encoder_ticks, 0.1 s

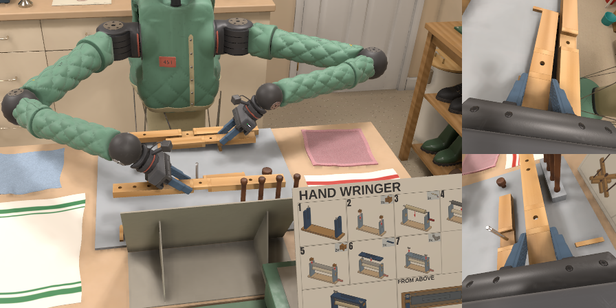R joints 87 36 -80 83 -57 61 -51, 912 -37 83, 1 78 -63, 100 -1 0, 40. L joints 91 61 -88 127 -66 52 -33, 612 111 41, -2 -71 -71, -100 2 0, 40. Torso joints 503. Base. Camera 2182 -134 1060, -81 14 -56, 15 99 3
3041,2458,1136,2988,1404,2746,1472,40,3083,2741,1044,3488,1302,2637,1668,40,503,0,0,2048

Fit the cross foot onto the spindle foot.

3069,2477,1150,3016,1410,2758,1511,30,3097,2741,1058,3488,1314,2650,1680,29,504,0,0,2048
